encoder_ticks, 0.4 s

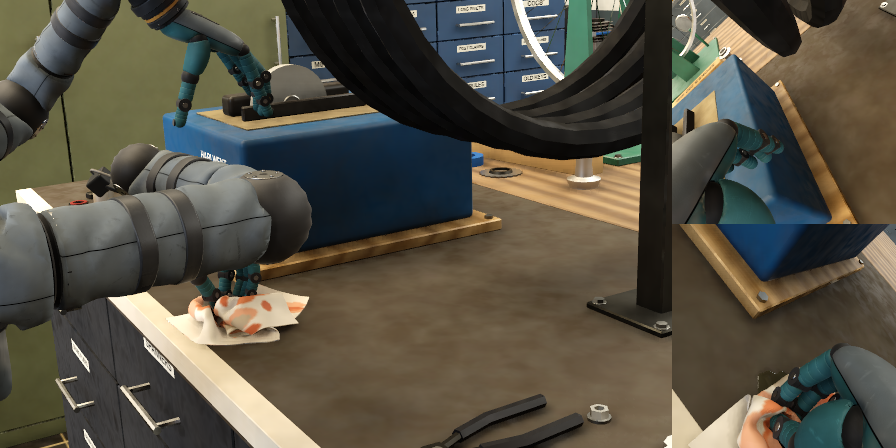R joints 88 -3 -90 99 -130 84 -98, 393 162 16, 2 1 -100, 93 37 3, 0, tips 17 49 121, 24 58 126, 5 53 124, -12 49 122, -28 51 110. L joints 99 55 -52 99 77 -107 37, 455 254 238, 0 0 -100, -100 0 0, 96, tips 15 12 123, 21 -106 124, 4 -106 125, -13 -107 122, -28 -104 102. Torso joints 674. Camera 15 -897 420, 44 86 -27, 88 -47 -5
3053,2009,1028,3173,571,3008,936,0,17,49,121,24,58,126,5,53,124,-12,49,122,-28,51,110,3177,2678,1462,3179,2919,833,2466,96,15,12,123,21,-106,124,4,-106,125,-13,-107,122,-28,-104,102,674

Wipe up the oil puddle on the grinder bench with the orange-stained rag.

3056,1876,1026,2957,589,2954,870,0,21,78,102,19,33,114,5,42,119,-12,49,122,-27,51,110,3177,2676,1460,3175,2917,833,2464,96,15,12,123,21,-106,124,4,-106,125,-13,-107,122,-28,-104,102,674
